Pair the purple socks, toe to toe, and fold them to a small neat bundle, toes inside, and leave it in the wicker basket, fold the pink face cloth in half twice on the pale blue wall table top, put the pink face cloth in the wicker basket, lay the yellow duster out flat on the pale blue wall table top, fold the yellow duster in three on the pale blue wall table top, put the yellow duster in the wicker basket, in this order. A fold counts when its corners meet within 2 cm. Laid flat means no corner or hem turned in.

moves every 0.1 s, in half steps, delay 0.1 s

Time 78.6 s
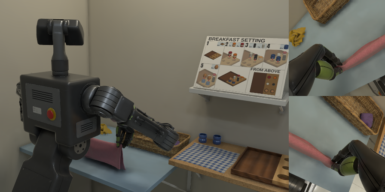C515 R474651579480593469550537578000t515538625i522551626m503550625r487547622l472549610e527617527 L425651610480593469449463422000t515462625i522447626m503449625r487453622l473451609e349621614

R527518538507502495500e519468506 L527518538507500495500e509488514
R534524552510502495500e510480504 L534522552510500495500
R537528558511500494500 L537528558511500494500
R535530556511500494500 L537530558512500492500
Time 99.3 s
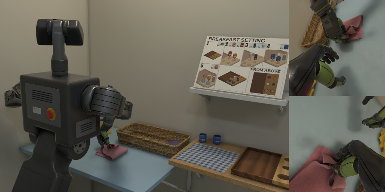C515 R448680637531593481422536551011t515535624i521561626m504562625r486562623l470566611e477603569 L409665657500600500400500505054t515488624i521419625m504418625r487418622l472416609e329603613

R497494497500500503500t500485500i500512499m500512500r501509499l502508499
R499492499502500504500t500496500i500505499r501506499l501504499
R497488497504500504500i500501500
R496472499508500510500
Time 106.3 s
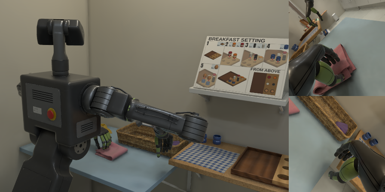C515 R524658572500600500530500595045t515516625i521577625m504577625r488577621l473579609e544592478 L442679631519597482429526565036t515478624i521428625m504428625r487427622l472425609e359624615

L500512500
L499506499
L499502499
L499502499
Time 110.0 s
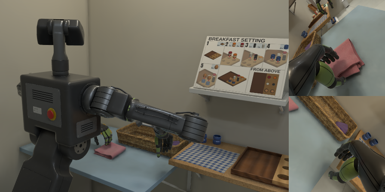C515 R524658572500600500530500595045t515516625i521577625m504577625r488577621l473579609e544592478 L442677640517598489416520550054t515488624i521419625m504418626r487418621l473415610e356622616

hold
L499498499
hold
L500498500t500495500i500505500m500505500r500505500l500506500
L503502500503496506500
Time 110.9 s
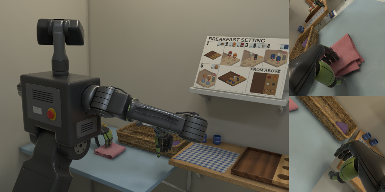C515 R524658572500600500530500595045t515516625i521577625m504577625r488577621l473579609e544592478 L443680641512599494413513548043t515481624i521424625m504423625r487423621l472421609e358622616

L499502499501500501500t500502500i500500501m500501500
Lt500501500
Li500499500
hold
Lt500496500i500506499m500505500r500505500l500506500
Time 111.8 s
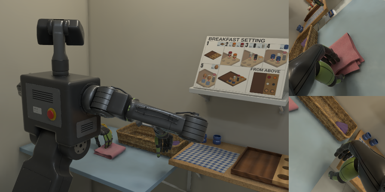C515 R524658572500600500530500595045t515516625i521577625m504577625r488577621l473579609e544592478 L443681641511599495413512548035t515479624i521429625m504429625r487428621l472428609e358623616

Li500505500m500505500r500505500l500505500
Lt500497500i500505500m500505500r500505500l500505500
Lt500497500i500505500m500505500r500505500l500505500
Lt500496500i500505500m500505500r500505500l501505500
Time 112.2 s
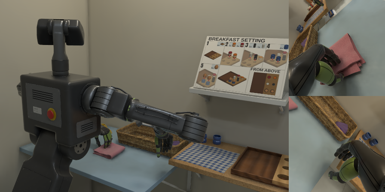C515 R524658572500600500530500595045t515516625i521577625m504577625r488577621l473579609e544592478 L443681641511599495413512548026t515476624i521435625m504435625r487435621l472434609e358623616

Lt500496500i500505500m500505500r500505500l501505500
Lt500496500i500506500m500505500r500505500l500505500
Lt500496500i500506500m500505500r500505500l500505500
Lt500496501i500506500m500506500r500505500l500505500
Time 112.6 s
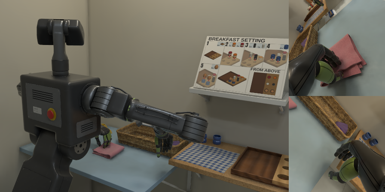C515 R524658572500600500530500595045t515516625i521577625m504577625r488577621l473579609e544592478 L443681641511599495413512548016t515471624i521441626m504441626r487441621l472440609e358623616

Lt500495500i500507499m500506499r500505500l500505500
Lt500494500i500507499m500506499r500505500l500505500
Lt500493499i500506499m500506499r500505500l500505500
Lt500493500i500505499m500505500r500505500l500505500
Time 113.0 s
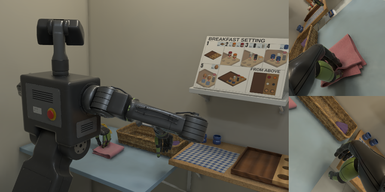C515 R524658572500600500530500595045t515516625i521577625m504577625r488577621l473579609e544592478 L443681641511599495413512548004t515467625i521448626m504447625r487447622l472447609e358623616

Lt500493500i500505499m500505500r500505500
Lt500492500m500504500
Lt500490497i499505498m501503499
Lt502475491i498513495m501507497
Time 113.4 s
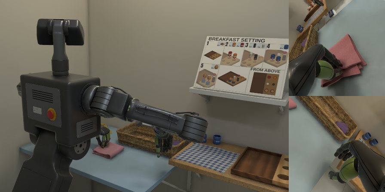C515 R524658572500600500530500595045t515516625i521577625m504577625r488577621l473579609e544592478 L443681641511599495413512548000t515465626i522450626m503451626r487452622l472451609e358622616

Lt504464482i497519491m501511494
Lt505461480i496521490m501512494
Lt505461480i496521490
hold
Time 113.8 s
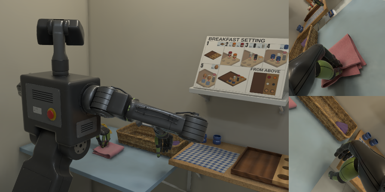C515 R524658572500600500530500595045t515516625i521577625m504577625r488577621l473579609e544592478 L443681641511599495413512548000t515462625i522451625m504452626r487453622l472451609e358622616

hold
hold
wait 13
L504482496500500503500
L510464492500500506500
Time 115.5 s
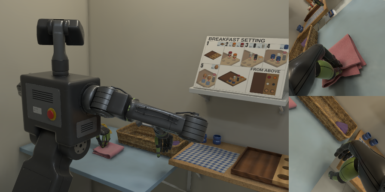C515 R524658572500600500530500595045t515516625i521577625m504577625r488577621l473579609e544592478 L443680641511599495413512548000t515462625i522451625m505452626r487453622l472451609e358622616

L511454491502500507500m500511493
L511456491503500506500
L508470494
hold
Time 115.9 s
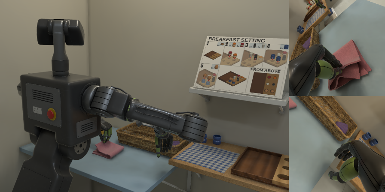C515 R524658572500600500530500595045t515516625i521577625m504577625r488577621l473579609e544592478 L445672640507600497413507548000t515462625i522451625m505452626r487453622l472451609e358620618

hold
hold
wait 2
L511484491502500504500
L527468482502500507500
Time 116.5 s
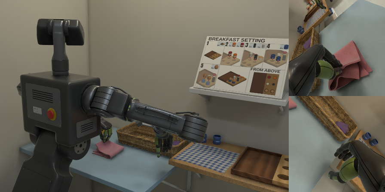C515 R524658572500600500530500595045t515516625i521577625m504577625r488577621l473579609e544592478 L445671640506600496413507548000t515462625i522451625m505452626r487453622l472451609e358619619

L544456472503500508500
L557452468505500510500e545482522
L568460462506502511500
L576474455506502511500
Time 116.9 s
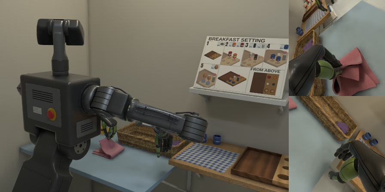C515 R524658572500600500530500595045t515516625i521577625m504577625r488577621l473579609e544592478 L454663635500600499412500548000t515462625i522451625m505452626r487453622l472451609e365617622

L580492454506500511500
L580506454506502511500
L576518453506504511500
L569528452508504512500
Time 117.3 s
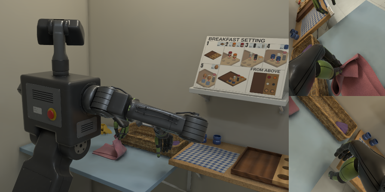C515 R524658572500600500530500595045t515516625i521577625m504577625r488577621l473579609e544592478 L471661625491600504413490549000t515462625i522451625m505452626r487453622l472451609e382616623

L559532453509506511500
L552536455508508510500
L543538458506508508500
L534538460506508508500
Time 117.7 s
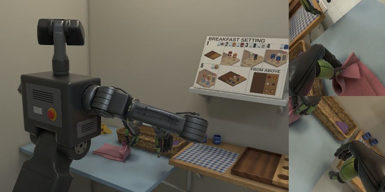C515 R524658572500600500530500595045t515516625i521577625m504577625r488577621l473579609e544592478 L485668615482598510417480552000t515461625i522451625m505452626r487453622l472451609e400617619

L524536462506508508500
L515532465506508505500
L510528471506508505500
L507524477504506504500
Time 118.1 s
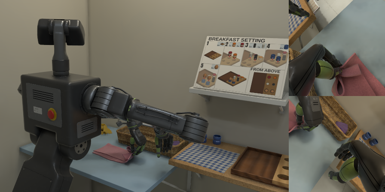C515 R524658572500600500530500595045t515516625i521577625m504577625r488577621l473579609e544592478 L491677606477596516422472556000t515461625i522451625m505452626r487453622l472451609e409619613

L504514484
hold
L497498500500500500500
hold
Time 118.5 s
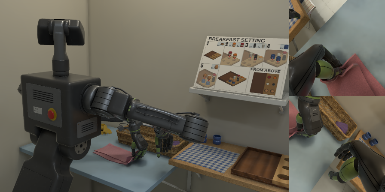C515 R524658572500600500530500595045t515516625i521577625m504577625r488577621l473579609e544592478 L492680603476595518424470557000t515461625i522451625m505452626r487453622l472451609e412620610

hold
Rt500506500i500495500m500495500r500495500l500495500 L500496497t505463481m500511494
L501496496t503474488i498511494m499503496r500494501l499495501
Rt500502500i500499500m500499500 L503494497t501498497i500491501m500491499r500486501l499487501
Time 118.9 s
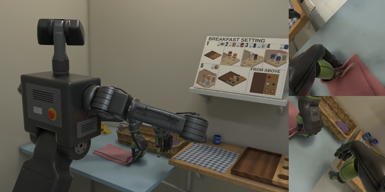C515 R524658572500600500530500595043t515518625i521576625m504576625r488576621l473578609e544592478 L492680603475595518424469557000t514461625i521451625m504452626r487453622l472451609e412620610

Rt500507499i500497500m500498500l500498500 L503494497t501515500i500481500m500481500r500478500l499478500
Rt500500499i500499500m500499500 L501494496t501519500i500482500m501484500r501485500l501481500
Rt500505499i500496499m500497499 L501494496t500518501i500484499m501485500r501492499l501489499
Rt500498501i500499500m500499500 L503484497t500507500i500494500r500495499l501495499
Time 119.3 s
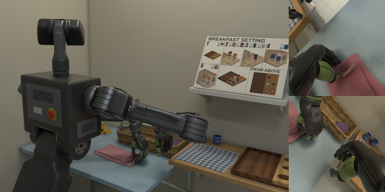C515 R524658572500600500530500595033t515524624i521571625m504572625r488572621l473574609e544592478 L493679603475595518424469557021t515471624i521434626m503436625r487433622l471431610e413619610

Ri500501500 L503468497m500496500
R496498502 L500450497499496499500i500501500
R494498503500502500500t500499500i500501500 L494442503498490496500e488480522
R493498507 L477456517498480493500
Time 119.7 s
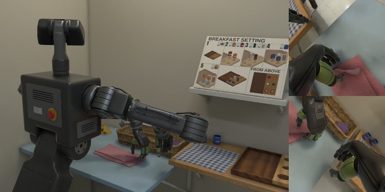C515 R524658572500600500530500595034t515522625i521571625m504571625r488572621l473574609e544592479 L494673602476595518423470557035t515478624i521428626m504428625r487428621l472426609e414617611

R492500512500502500500 L462474527497470489500
R491500513 L453488533497466486500
R491498513499502499500 L452492532497466486500
R492498512499504499500 L453494530498468487500
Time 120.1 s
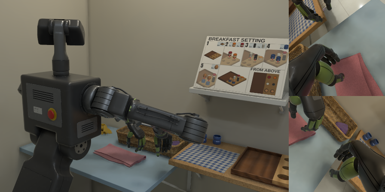C515 R523658574500600500532500595034t515522625i521572625m504571625r488572621l473574609e544594481 L488667607481597511411478540035t515478624i521429625m504428625r487428621l472426609e401618617

R493500510 L455494532498468487500
R492500512500502500500 L455494532495468487500
R491500513500504500500 L453494530495468487500
R488500516501504499500 L453494533498466487500
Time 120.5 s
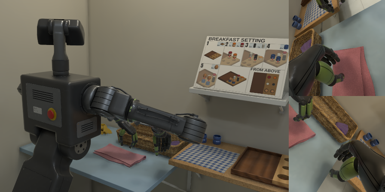C515 R522658577500600500534500594035t515522625i521572625m504571625r488572621l473574609e544595485 L479666615488599505402488517035t515478624i521429625m504428625r487428621l472426609e385621619

R485502519501504499500 L456496533499466489500
R483504522500506500500 L459498533500466492500
R480506525500506500500 L459498533498466493500
R476508529500508500500e495518544 L462500533498464493500
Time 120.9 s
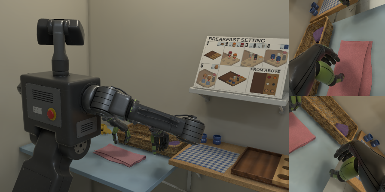C515 R519659581500600500537500593035t515522625i521572625m504571625r488572621l473574609e544598490 L470665622496600501400497491035t515478624i521429625m504428625r487428621l472426609e372623618

R472510534500510500500e493520553 L465502533498464496500
R468512538500510500500 L468502533501464499500
R466514540500510500500 L469502534500464500500
R465514541500510500500 L470502533500464500500
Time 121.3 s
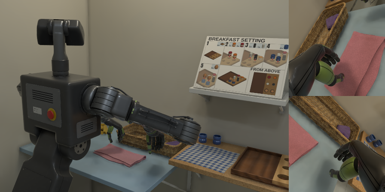C515 R514662589500600500544500590035t515522625i521572625m504571625r488572621l473574609e542603501 L463666630500600500407500464035t515478624i521429625m504428625r487428621l472426609e363625616

R465514541500512500500 L469502534501464501500
R465516544500512500500 L470504533501466501500
R464518548500512500500 L475506537500466500500
R466522561499514501500e460522574 L482516546497466503500
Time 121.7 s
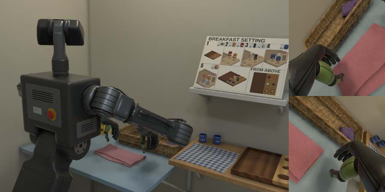C515 R507666599500600499551501586035t515522625i521572625m504571625r488572621l473574609e537610514 L456667638500600500420500440035t515478624i521429625m504428625r487428621l472426609e360627614

R469528569494514503500e453518579 L491524554496468504500
R479536562494512503500e453518566 L498534547496476504500
R486544545497510503500e461520546 L503542532496484504500
R492542520 L502540515
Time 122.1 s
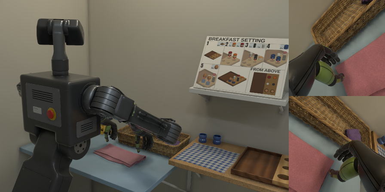C515 R500674614497600496560505580035t515522625i521572625m504571625r488572621l473574609e526616532 L454674650497600496437495422035t515478624i521429625m504428625r487428621l472426609e366629613

R497532503 L500532500501498501500
R500518497 L498518496
hold
hold
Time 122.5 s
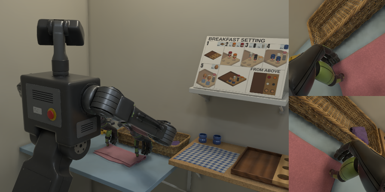C515 R500680616497600496561505579035t515522625i521572625m504571625r488572621l473574609e524618532 L454680651496600496439494421035t515478624i521429625m504428625r487428621l472426609e366630612

hold
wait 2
R501496496 L503496497
hold
hold
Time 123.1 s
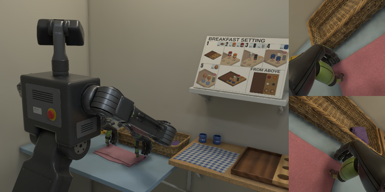C515 R500680616497600496561505579035t515522625i521572625m504571625r488572621l473574609e524618532 L454680651496600496439494421035t515478624i521429625m504428625r487428621l472426609e367630612

L500498497
hold
R500500497
R499506499 L501504499
R497514500 L503512500501500499500
R497514500 L503514500
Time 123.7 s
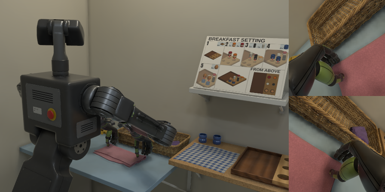C515 R500681616497600496561505579035t515522625i521572625m504571625r488572621l473574609e524618532 L455681651496600496439494421035t515478624i521429625m504428625r487428621l472426609e367631611

R499512499 L500510500500502500500
R499506499499502499500 L501506499
R499504499 L499504499
R501504499500500500500 L499504499t500499500
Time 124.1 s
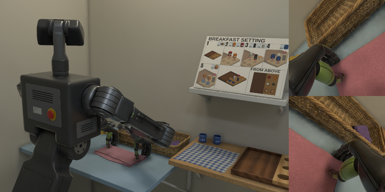C515 R499684616497600495562505578034t515522624i521572625m504571625r488572621l473574609e522619533 L455683651497600496438495422035t515479624i521429625m504428625r487428621l472426609e367631611

L499504499
R500502497
L499504499
R499504499
Lt500498500
Rt501501500
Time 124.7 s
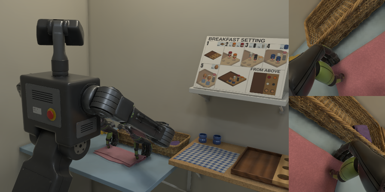C515 R499684616497600495562506579035t514522624i521572625m504571625r488572621l473574609e522620533 L455684651497600496438495422035t515478624i521429625m504428625r487428621l472426609e368631611

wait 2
Rt501505500i500495500m500495500r500496500l500495500 Lt500494500i500505500m500505500r500504500l501506500
Lt500495500
Ri500495500m500495500r500496500l500495500 Lt500494500i500505500m500505500r500504500
Rt501506500i500495500m500495500r500496500l500495500 Lt500494500i500505500m500505500r500504500l500505500
Ri500495500m500495500r500496500l500495500 Li500505500m500505500r500504500l500505500
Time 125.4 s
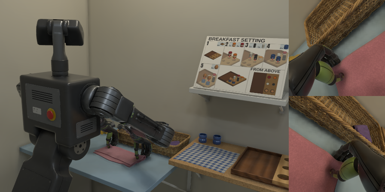C515 R499684616497600495562506579028t514524625i521567625m504567625r488568621l472569609e522620533 L455684651497600496438495422028t515476625i521434625m504433625r487432621l473431609e368631611

Rt501506500i500495500m500495500r500496500l500495500 Lt500494500i500505500m500505500r500504500
Rt501501500i500495500m500494500r500496500l500495500 Lt501493499i500505500m500505500r500504500l500505500
Ri500495500m500494500r500496500l500495500 Lt501493499i500505500m500505500r500504500l500504500
R501502499i500494500m500494500r500496500l500495500 Lt501493499i500506500m500505500r500504500l500505500
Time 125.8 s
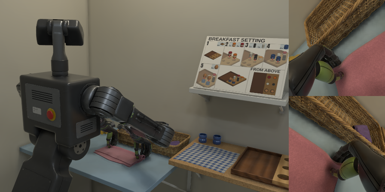C515 R499684616497600495562506579020t514526625i521561626m504561626r488563621l472563609e522620533 L455683651497600496438495422018t514472625i521439626m504439625r487437621l473437609e368631611

Ri500494500m500494500r500496500l500495500 Lt500498500i500506500m500505500r500504500l500505500
R501504496i500494499m500494499r500496500l500495500 L499504499i500507500m500506500r500504500l500505500
Ri500493499m500494499r500496500l500494500 Li500508499m500506499r500504500l500505500
Ri500494499m500494499r500496500l501494500 Li500509498m500507499r500504500l500505500
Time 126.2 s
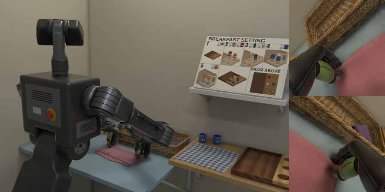C515 R500684616497600495562506579013t515525625i521554625m504553625r488558621l472555609e522619533 L455683651497600496438495422012t515472625i521445627m504444626r487443621l472444609e368631611

Ri500495500m500495500r500496500l501494500 L497504497m500507499r500504500l500505500
R500502497i500496499r500496500 L497504497500500500500m500507499r500504500l500505500
Rt501512498m500499499r500492500 Lt501488497i499506498m500503498r500508500
Rt502526493i499490496m500495497 Lt502474492i498513495m501506496r500506500
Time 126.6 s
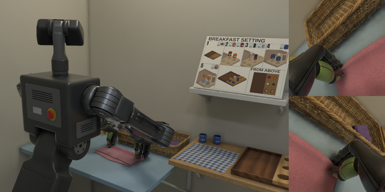C515 R500684616497600495562506579008t515525625i521549625m504548626r488553622l473549609e522619533 L455683651497600496438495422008t515473625i522450626m503450626r487448621l472450609e368631611

Rt504538486i498484493m501492495 Lt504462485i497519491m501509494
Rt504538484i497482492m501490495 Lt504460482i497521489m501510494
Ri497482491m501489495 Lm501511494
Rt504538483i498482491
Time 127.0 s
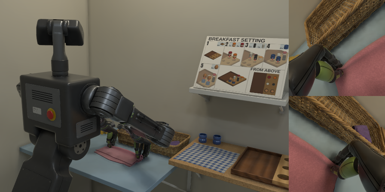C515 R499684616497600496562505579001t515531625i521547624m503548625r488547621l473549609e522619533 L455683651497600496438495422003t516468625i521450626m502450625r487453621l472451609e368631611

Ri497482490
Ri497481490 Lt504463483
hold
hold
R498490493501500499500 L494490492501500499500m503511495
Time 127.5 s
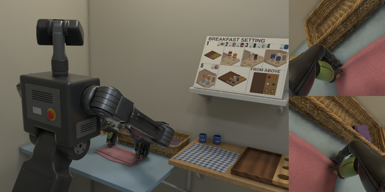C515 R499684616497600496562505579001t516532625i521548625m508549626r488547621l473549609e522619533 L455683651497600496438495422002t515467624i521449626m502450625r487453621l472451609e368631611

R492472488503500497500 L489472485503498497500
R486456482506498497500 L483458480504498498500t504463483
R483444477507498495500m497488493 L482448473506498497500
R480440474507498495500 L479442470507496495500i497523489
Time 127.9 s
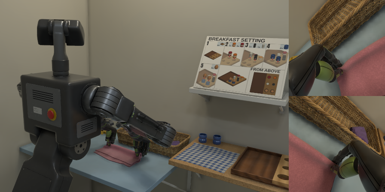C515 R498679615498600498561503579001t516532625i521548625m508549626r488547621l473549609e524619531 L453679649498600498439497421002t516466624i521449626m502450626r487453621l472451609e364631611

R479440475507498495500e515482495 L477440468507496495500t504463482m504511494
R478442477508496494500 L474442469507498495500m504512494
R478442477508496494500t504536483 L473442470508498494500
R479442478510496492500 L473444470511496494500
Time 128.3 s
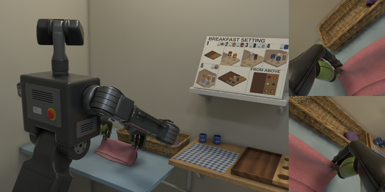C515 R493664609503600504559494580000t515533624i521548625m503548626r488547621l473549609e527615529 L447664642503600504441505419001t516466625i522449626m503450627r487453621l472451609e354628610

R479442481511496491500 L476444473511496494500t504463482
R482446484512494492500 L478444477512496492500
R485448489514494491500e506484505 L482446481514496491500
R490456493514496491500e506484508 L487456485512496492500
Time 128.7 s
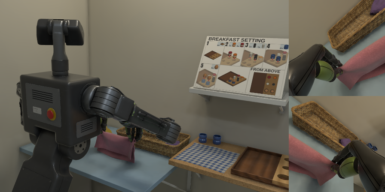C515 R489653607508599512556485581000t516534624i521549625m503548626r488547621l473549609e528614529 L443653638509599513444515418000t515465625i522449626m502451626r487453621l472451609e349627609

R491464495511496494500 L488466489511496494500
R494478495506498497500 L493478493
L498490496501500499500
hold
